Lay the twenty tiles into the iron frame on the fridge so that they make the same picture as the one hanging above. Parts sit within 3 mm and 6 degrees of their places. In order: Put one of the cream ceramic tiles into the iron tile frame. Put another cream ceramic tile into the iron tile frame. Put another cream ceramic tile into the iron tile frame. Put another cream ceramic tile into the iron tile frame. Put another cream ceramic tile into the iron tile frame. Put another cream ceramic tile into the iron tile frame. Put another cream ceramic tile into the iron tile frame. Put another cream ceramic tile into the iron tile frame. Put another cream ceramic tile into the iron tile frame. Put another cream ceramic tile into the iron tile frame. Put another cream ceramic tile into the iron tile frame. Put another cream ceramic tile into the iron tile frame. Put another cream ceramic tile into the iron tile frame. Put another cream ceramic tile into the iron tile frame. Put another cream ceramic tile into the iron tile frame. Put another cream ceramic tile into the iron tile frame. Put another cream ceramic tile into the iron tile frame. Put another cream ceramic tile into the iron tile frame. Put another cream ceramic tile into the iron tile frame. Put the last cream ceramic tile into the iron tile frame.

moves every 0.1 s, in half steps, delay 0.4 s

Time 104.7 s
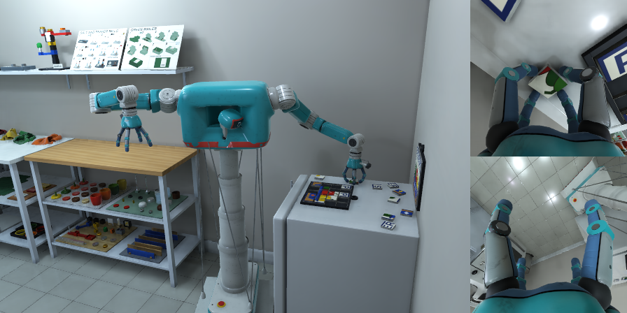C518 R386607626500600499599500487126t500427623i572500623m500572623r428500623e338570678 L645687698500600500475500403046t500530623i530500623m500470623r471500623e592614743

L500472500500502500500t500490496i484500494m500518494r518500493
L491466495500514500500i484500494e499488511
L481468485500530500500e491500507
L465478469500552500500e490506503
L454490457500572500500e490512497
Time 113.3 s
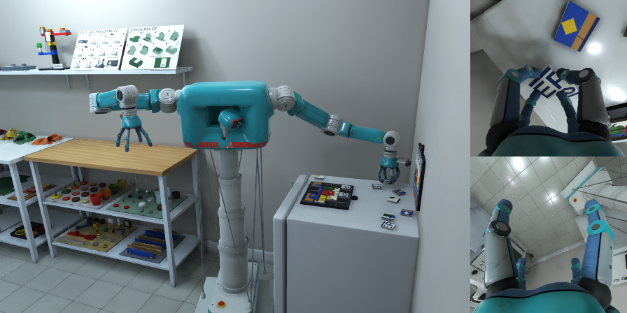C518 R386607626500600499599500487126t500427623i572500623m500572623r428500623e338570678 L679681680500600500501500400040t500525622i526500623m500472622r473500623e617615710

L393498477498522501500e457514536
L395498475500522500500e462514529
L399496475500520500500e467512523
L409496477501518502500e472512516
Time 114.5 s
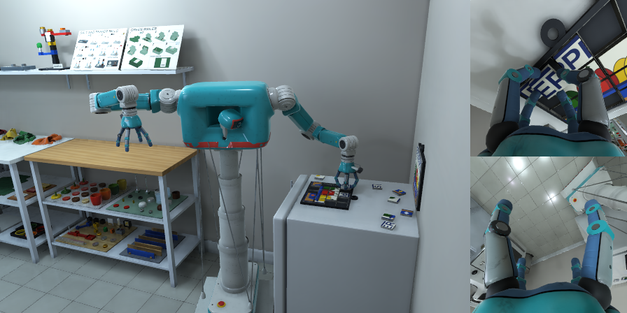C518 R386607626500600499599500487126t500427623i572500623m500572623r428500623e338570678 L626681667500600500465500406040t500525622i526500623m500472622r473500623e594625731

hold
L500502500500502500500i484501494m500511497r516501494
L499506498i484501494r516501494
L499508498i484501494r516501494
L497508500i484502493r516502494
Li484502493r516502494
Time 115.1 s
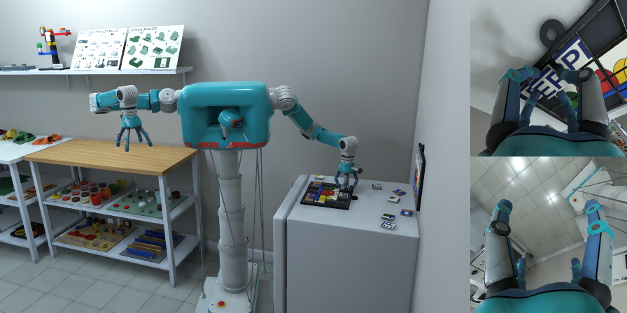C518 R386607626500600499599500487126t500427623i572500623m500572623r428500623e338570678 L626682667500600500465500406040t500525622i526500623m500472622r473500623e594625731

Li484502493r516502494
Li484502494r516502494
Li484502494r516502494
Lt500493498i488501496m500509498r512501496
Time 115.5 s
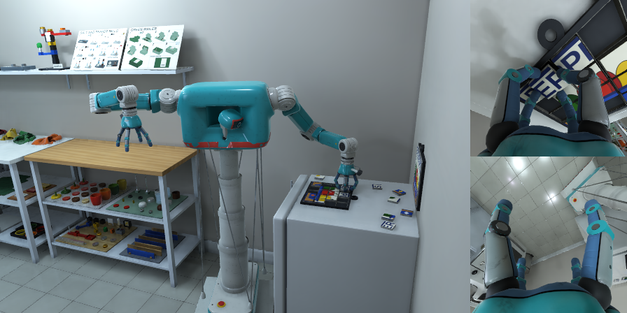C518 R386607626500600499599500487126t500427623i572500623m500572623r428500623e338570678 L626684667500600500464500407040t500525622i526500623m500472622r473500623e594626731

L500500500t500498499i496500499m500503499r504500499
Lt500501500i501500500m500499500r499500500
L500500500t500502500i502500500m500498500r498500500
Lt500503500i503500500m500497500r497500500
Lt500504500i504500500m500496500r496500500
L501496502t500506500i506500500m500496500r496500500
L501490502m500498500
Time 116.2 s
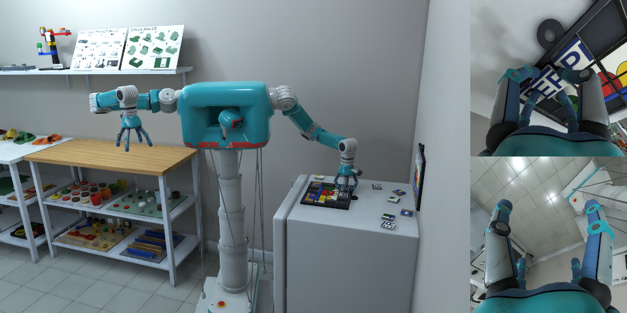C518 R386607626500600499599500487126t500427623i572500623m500572623r428500623e338570678 L626684667500600500464500407043t500527623i527500623m500470622r471500623e594626731

L503484500500502500500r498500500
L514484492
L531486481500504500500t500501500i501500500m500499500
L554490468500510500500
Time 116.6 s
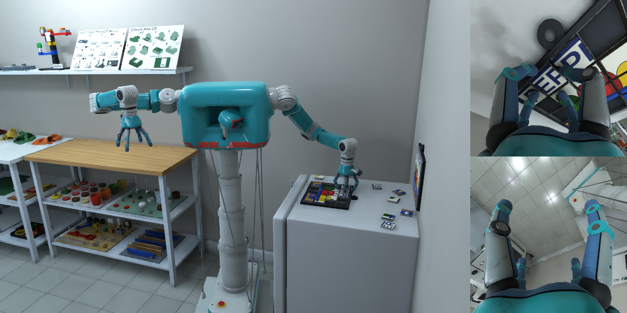C518 R386607626500600499599500487126t500427623i572500623m500572623r428500623e338570678 L626684667500600500464500407052t500532623i532500623m500466622r467500623e593626731

L572496459500512500500e548496445
L581498455500512500500e549496436
L583498453500514500500e550492431
L583496453500514500500e547486430
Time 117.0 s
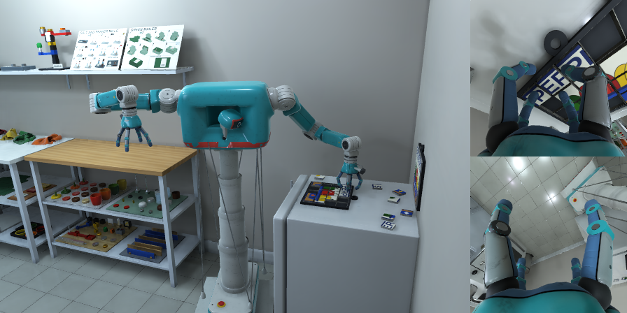C518 R386607626500600499599500487126t500427623i572500623m500572623r428500623e338570678 L630681664500600500461500408055t500534623i534500623m500466622r466500623e597625729

L580498453499512498500e545484427
L581498455499512498500e541482425
L581498455500514497500e537482418
L575498457502514499500
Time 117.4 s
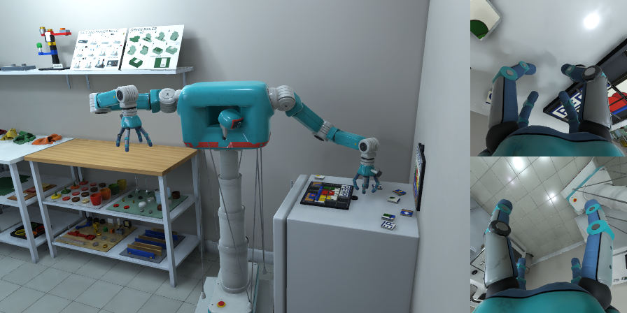C518 R386607626500600499599500487126t500427623i572500623m500572623r428500623e338570678 L648681654499600500452500412056t500535623i534500623m500465622r466500623e608623716

L567498463500510500500
L549500475499506498500
L527504486499504498500
L512502496
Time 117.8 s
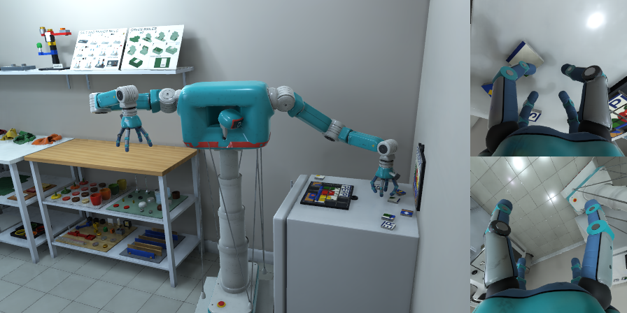C518 R386607626500600499599500487126t500427623i572500623m500572623r428500623e338570678 L665681644500600500444500417056t500535623i534500623m500465622r466500623e617619699

hold
hold
hold
hold
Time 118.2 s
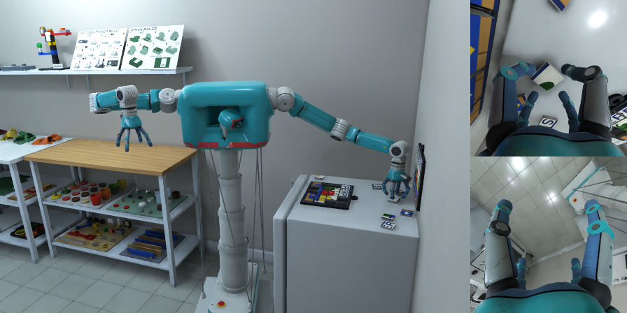C518 R386607626500600499599500487126t500427623i572500623m500572623r428500623e338570678 L674682639499600500440500420056t500535623i534500623m500465622r466500623e621615686

L499504508
L497510512500498500500
L497512510
L500514503
L500516500
L500516500
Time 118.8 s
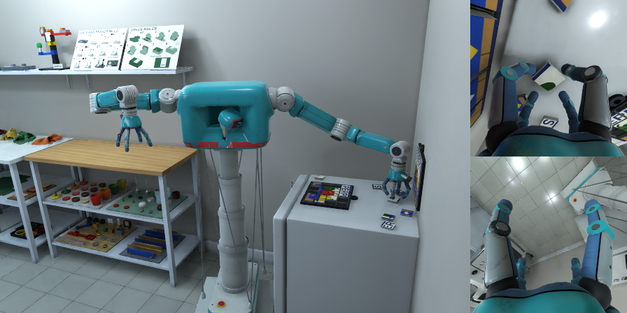C518 R386607626500600499599500487126t500427623i572500623m500572623r428500623e338570678 L674682640500600500440500420056t500535623i534500623m500465622r466500623e621615686

L501514502
L501510502
L500504500
hold
